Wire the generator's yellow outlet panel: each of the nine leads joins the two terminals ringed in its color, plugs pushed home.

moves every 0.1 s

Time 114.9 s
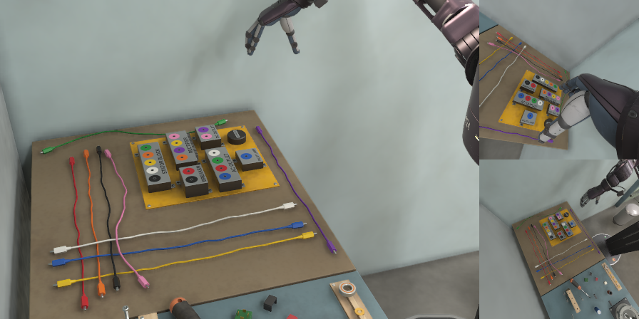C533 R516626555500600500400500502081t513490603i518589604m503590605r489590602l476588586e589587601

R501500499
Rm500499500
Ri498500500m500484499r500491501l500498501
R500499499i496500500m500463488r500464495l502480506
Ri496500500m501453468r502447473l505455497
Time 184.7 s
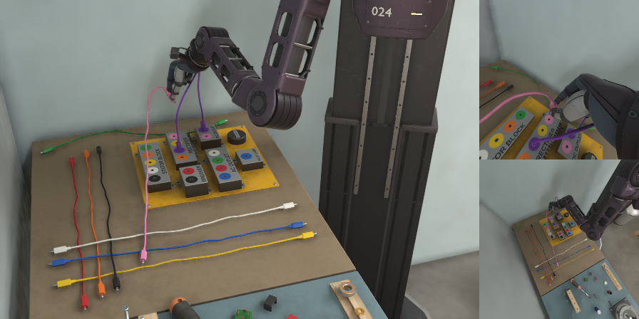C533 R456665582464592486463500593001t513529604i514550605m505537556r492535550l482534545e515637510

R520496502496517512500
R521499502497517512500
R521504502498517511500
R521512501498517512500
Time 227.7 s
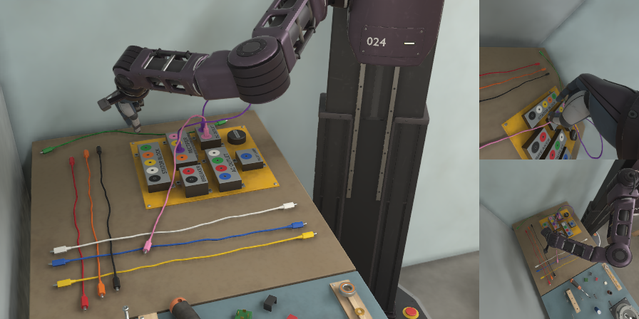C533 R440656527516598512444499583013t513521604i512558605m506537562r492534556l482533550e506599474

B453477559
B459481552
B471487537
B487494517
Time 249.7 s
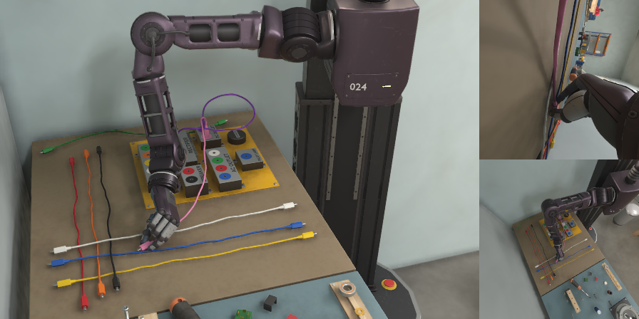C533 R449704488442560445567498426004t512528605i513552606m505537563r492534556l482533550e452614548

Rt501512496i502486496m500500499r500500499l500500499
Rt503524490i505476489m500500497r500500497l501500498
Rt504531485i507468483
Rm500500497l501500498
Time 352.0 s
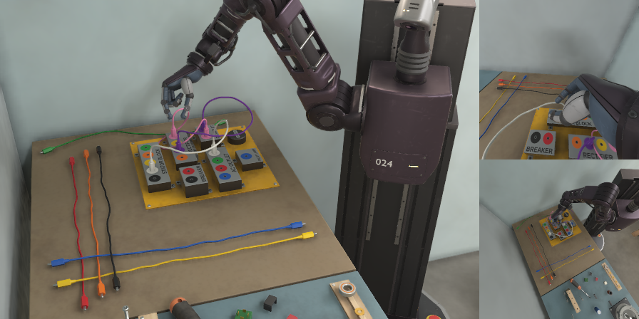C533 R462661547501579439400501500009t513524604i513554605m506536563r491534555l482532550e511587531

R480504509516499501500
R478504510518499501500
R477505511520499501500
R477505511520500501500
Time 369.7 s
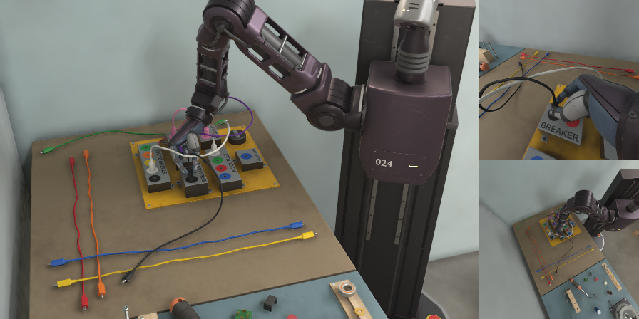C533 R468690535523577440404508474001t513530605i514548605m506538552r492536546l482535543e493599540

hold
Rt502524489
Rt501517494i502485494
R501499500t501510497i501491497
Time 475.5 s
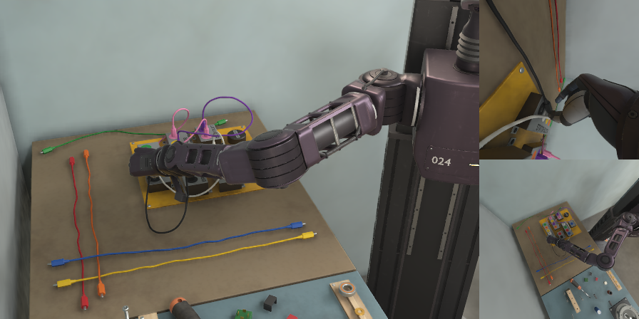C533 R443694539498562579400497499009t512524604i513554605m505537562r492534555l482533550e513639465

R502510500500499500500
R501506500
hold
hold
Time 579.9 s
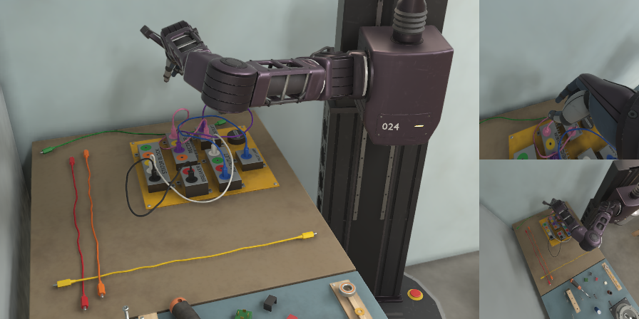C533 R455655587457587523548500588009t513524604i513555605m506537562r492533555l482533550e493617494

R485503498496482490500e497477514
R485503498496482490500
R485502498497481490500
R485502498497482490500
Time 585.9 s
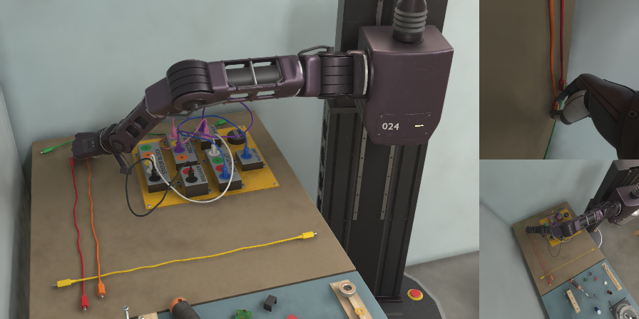C533 R399704574479561576403497476006t511527604i513553606m506537562r492533555l482533550e473631523

hold
Rt501505500i501491499
R501502501500500499500t502506498i502489497
Rt503517493i504479491m500500498r500501498l500500498
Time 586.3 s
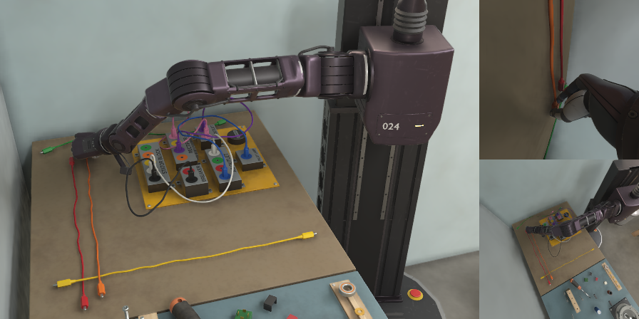C533 R399704574479561576403496476003t511529605i513551607m506537562r492533555l482533550e473632523

Rt504527487i506470484m500500497r500500497
Rt504527486i507469482l501500498
Rt504526487i507468483m500500497r500500498l501501498
Rr500500498
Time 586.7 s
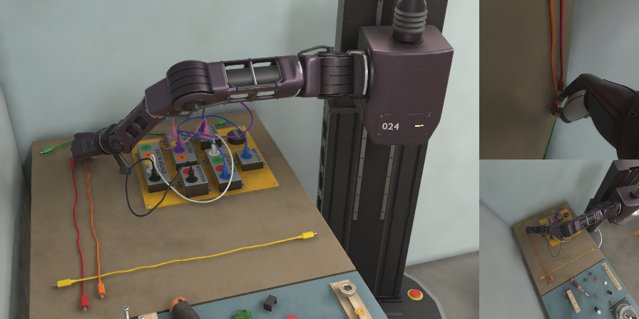C533 R398704574479561576403497476000t512532603i513550606m506537559r492534552l482533547e473632523

Rm500500497r500500498l500500498
Rt503525488i506469483r500500498l500500498
R503499501t503524489i506470484m500500497r500500498
R503495501
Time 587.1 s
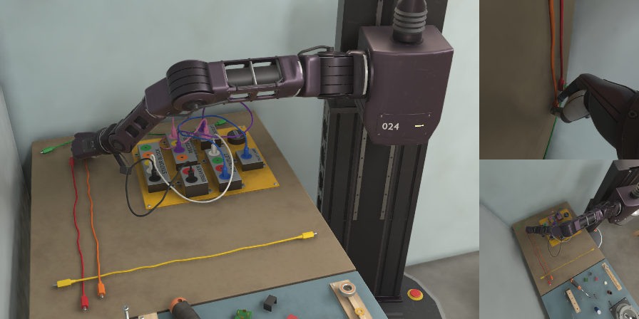C533 R399704574480561576403497476000t512531604i513550606m506537555r492534549l482534545e473631523

R503487500499502499500t503523489i506471485m500500498r500501498l500501498
R504479499497504499500t502521491i505475488m500500498
R507474499494508499500t501513495i503483493
R509473499492511499500t501510497i503486495m500501498r500501499l500501499
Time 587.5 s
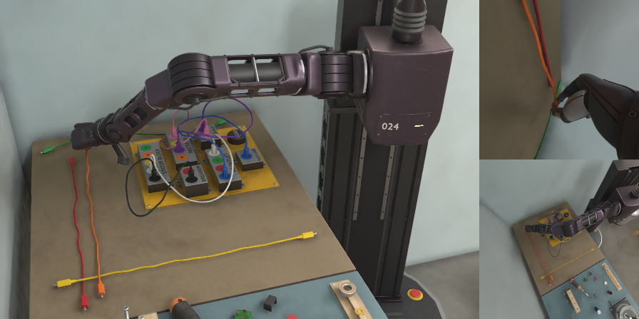C533 R401697574486566574401497483001t512530604i514549606m506537553r492535548l482535543e474626521

R510473499490514499500
R511475498489516499500t501513495i502485494
R513475499488517499500t501513495i500487495r499501499
R513475499487517500500t501513496
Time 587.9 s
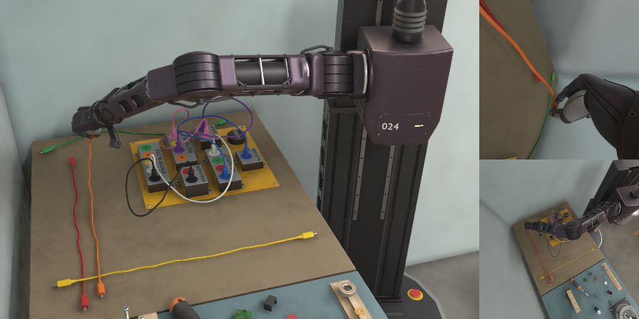C533 R405688573501577564400498505002t512529604i514548606m506538552r492536547l482535543e478623515

R513475498487517501500
R513476498488517502500i502488496
R513476499488516502500
R513475500488516503500
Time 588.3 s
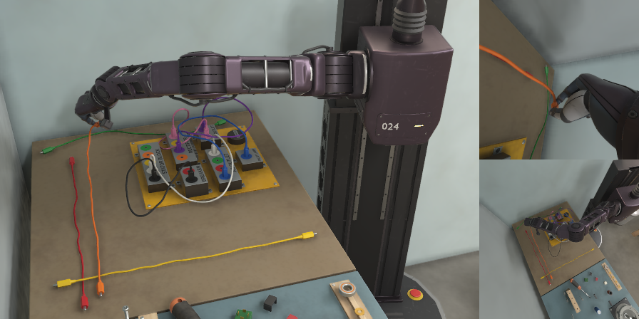C533 R409680572511585551403498524002t512529605i513549606m506538552r491536547l482536542e480620511

R514476500488517504500e504490498
R514476500489517504500
R514477499489517505500
R515477500489517505500
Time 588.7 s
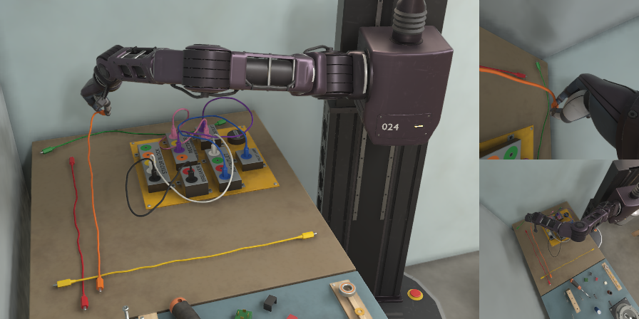C533 R414672572515593534411498545002t512529605i513549606m506538552r491536547l482536542e482616509

R518480500489517506500
R523483501489516507500
R528487502490516508500
R532490503491516508500
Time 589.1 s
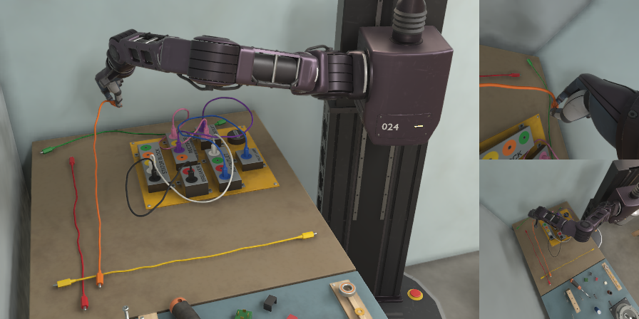C533 R424665572511598515425498566002t512529605i513549606m506538552r491536547l482536542e486611507

R534492504491517508500
R535492504491517508500t501514495i502486495e514484492
R536492504492516509500t501517494i503483494m500500501e515483492
R538492504493516509500t502519492i504481492e516484491
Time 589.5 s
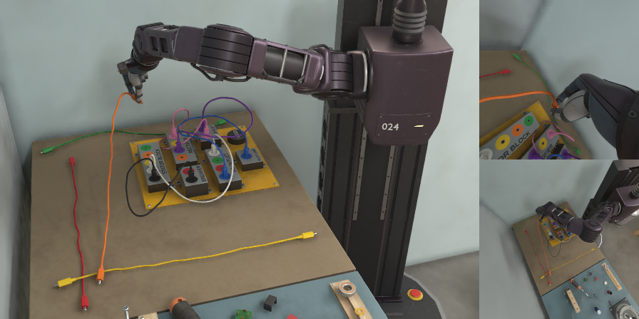C533 R435662572502600503440499580002t512529605i513549606m506538552r491536547l482536542e492604503

R541492504493517510500t502521491i504479490e518485490
R544492503493517510500t503524490i505477489e520484490
R546491503494517511500t503526488i505475487e522484490
R547491502495516511500i505476488e523486489
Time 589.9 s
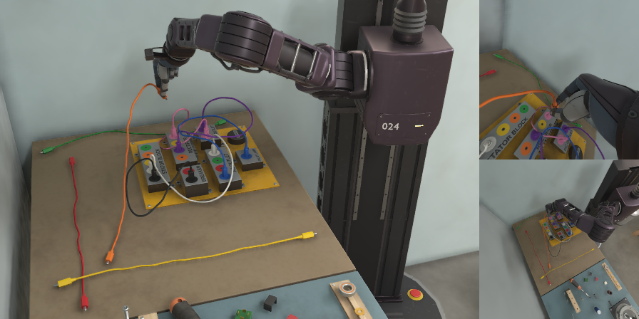C533 R453659574485599495461499592001t512529604i513548606m506538553r491536547l482536542e500598499

R542492498496517511500e524492485
R533495491496517511500
R519500483497517511500
R508507478498516511500t503522491i504479490
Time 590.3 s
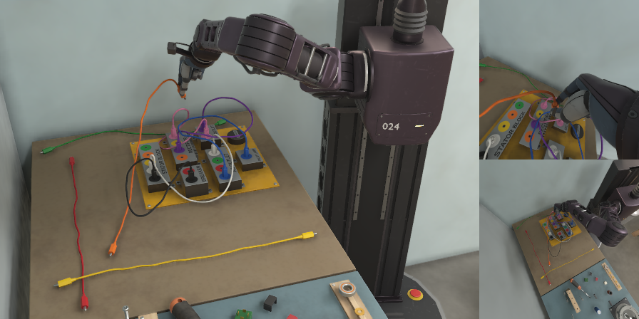C533 R463657570469595495483500599001t512530604i513548606m506538553r491536547l482536542e509597492

R501517480498516512500t503520492i504481492
R500526486499517512500t502513496i502488496m500500499
R500531492499517512500
R501534494500516512500
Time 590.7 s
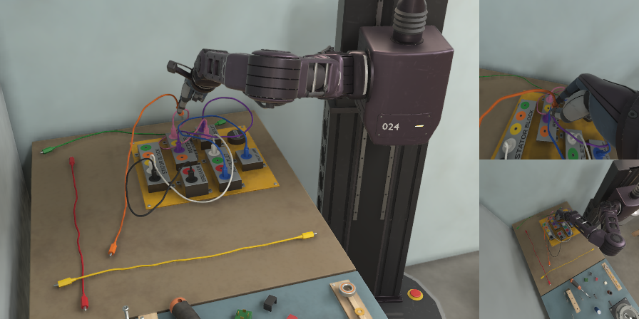C533 R462667564454589503505500600002t512529605i513549606m506538552r491536547l482536542e512608483

R501535495501516513500
R502535495502516512500
R502533495502515511500
R501528496502513510500e497513498
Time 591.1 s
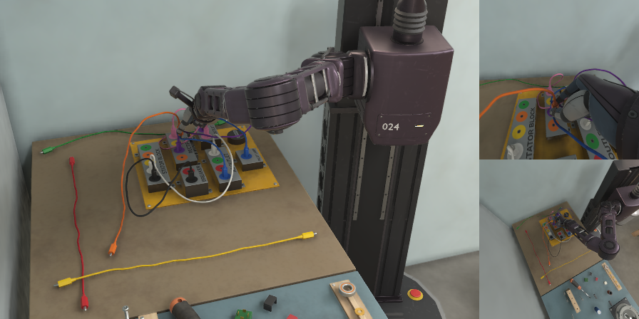C533 R462680563442580516526499597001t512529605i513549606m506538552r491536547l482536542e512619479

R501521498502510507500e497511498
R500512499501506505500e498510499
R501506499t502513496i503485495e499506499
Re500502499
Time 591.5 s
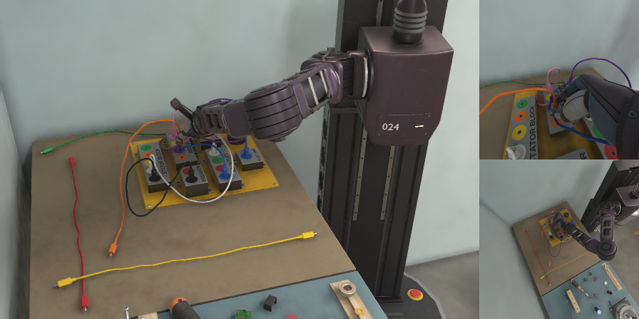C533 R462685562439576522533500594002t512529605i514548606m506538552r491536547l482536542e512622479

hold
hold
hold
hold
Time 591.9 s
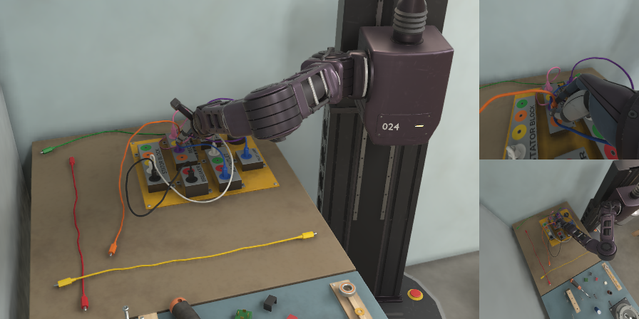C533 R462685562439576521533500594002t512529605i515548606m506538552r491536547l482536542e512622479

R501499501
R501499502500501500500
R502500502
hold
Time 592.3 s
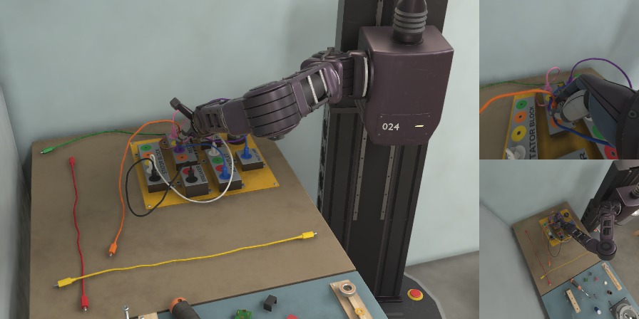C533 R462685563439577522534500594002t512529605i515548606m506538552r491536547l482536542e511622479

hold
hold
hold
R501504500499500500500
R501509501497500499500t502517494i501482493m500500501
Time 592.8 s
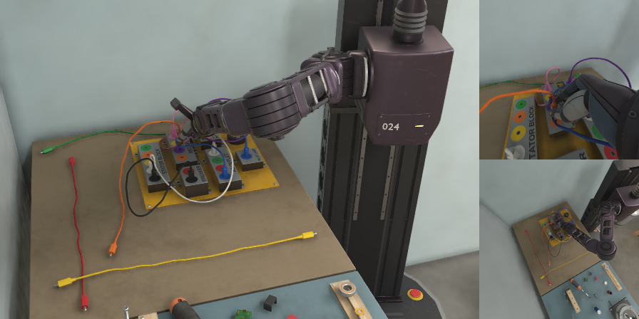C533 R462685563440577522534500594002t512529605i515548606m506538552r491536547l482536542e511622479

R502514501496499499500t502518493i501481492
R502517501496499499500t502519493
R502515501
R501511501498500500500
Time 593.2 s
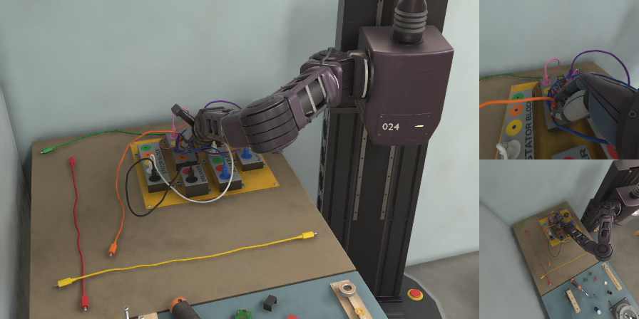C533 R462691563440578518533504594000t509530604i519547606m506538553r491536547l482536542e510630478

R501508501
R501506500
R501505500
R501504500t505519493i498481491
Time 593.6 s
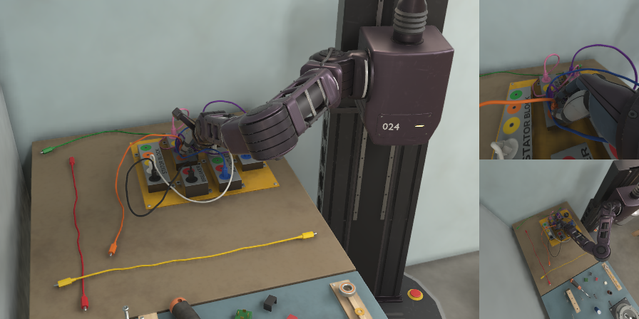C533 R463693563440578517533505594000t509530604i519546606m506538553r491536547l482536542e510632478

Rt506523491i499478489
R500504500t507526489i501474486
Rt509529487i503472484
Rt510533484i505470482
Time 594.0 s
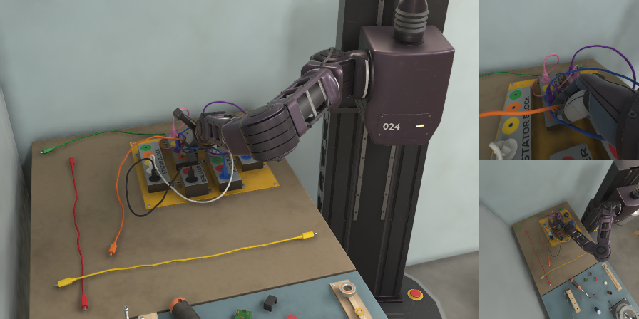C533 R463693563440578517533505594000t505529604i515544605m506538553r491536547l482536542e510633478

Rt512536481i506468479
hold
R500502500t514531486i505474484
R500497500t517522492i503482489
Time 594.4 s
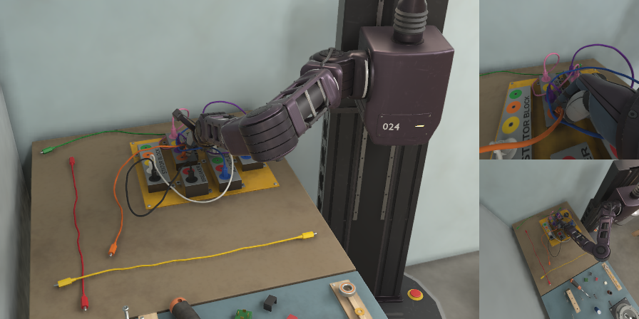C533 R462694563440578517533505594000t500545597i516530599m506538553r491536547l482536542e510633478

R501490500t514505500i501496498
R502483500t506497503i498510507m500499499
R501481501t505492505i497513508r500501499
R501483501t505494503i498510505r500501500
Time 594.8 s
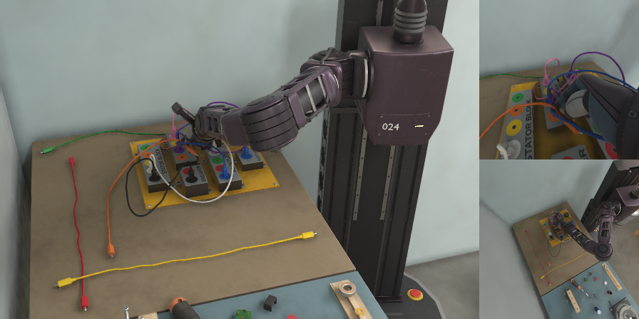C533 R463689563440579517533505594000t509546599i517528598m506539553r491536546l482536542e510627479

R501490501t504494503m500499499
R501495500t504497501i499505502
Rt504489505i498511506m499498510r500497509l501497507
Rt505492505l501497508
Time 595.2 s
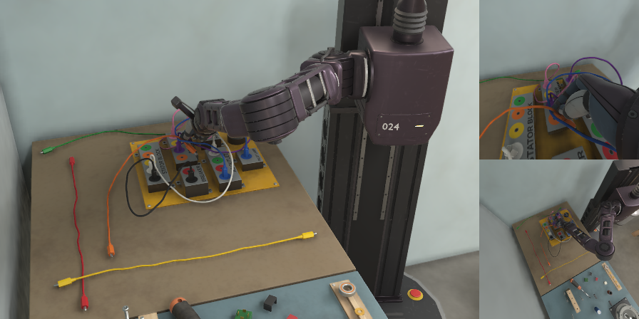C533 R462687563440578517533505594000t508542601i516531600m506537554r491535548l482534544e510624479

Rt505494504
Rt506497503i499506503l500500502
Rt506499502
Rt506498501i500502501
